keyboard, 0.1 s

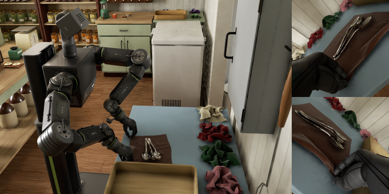R -120 900 1038, 0 100 0, 100 0 -6, 2, tips 13 32 104, 20 47 105, 5 46 106, -8 34 55, -18 33 50. L -110 899 1243, 0 100 0, -99 0 14, 2, tips 12 -32 104, 20 -47 106, 5 -46 105, -8 -34 56, -18 -33 50. Base. Camera 1675, -1 47 88, 100 3 0

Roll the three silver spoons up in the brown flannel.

R> r2 z5 thumb 0 -1 0 index 0 1 0 middle 0 1 0 L> d1 r3 z4 index 0 -1 0 middle 0 -1 0
